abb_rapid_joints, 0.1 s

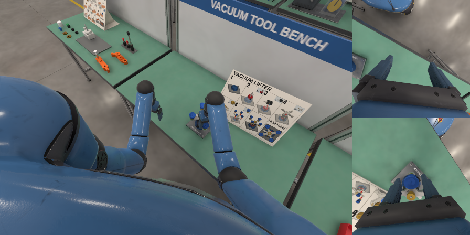R joints -30 25 83 0 -108 -7, 513 30 130, 0 0 -100, -59 81 0, 53. L joints 18 9 104 0 -113 -18, 460 336 120, 0 0 -100, 0 100 0, 94. Torso joints 741. Base. Camera 93 27 851, 47 20 -86, 39 -92 0
T_ROB_R: MoveAbsJ [-29.6,24.6,83.3,-0.2,-108.1,-6.6], vmax, fine, tool0;
T_ROB_R: g_MoveTo 52.6;
T_ROB_L: MoveAbsJ [17.6,8.9,104.4,0.0,-113.3,-17.6], vmax, fine, tool0;
T_ROB_L: g_MoveTo 94.0;
Set_torso [741.0];
Set_base [0.0,0.0,0.0];

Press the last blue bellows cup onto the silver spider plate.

T_ROB_R: MoveAbsJ [-28.8,23.1,88.9,0.0,-110.8,-6.1], vmax, fine, tool0;
T_ROB_L: MoveAbsJ [17.6,8.8,104.5,0.0,-113.4,-17.6], vmax, fine, tool0;
Set_base [-0.1,0.0,0.0];
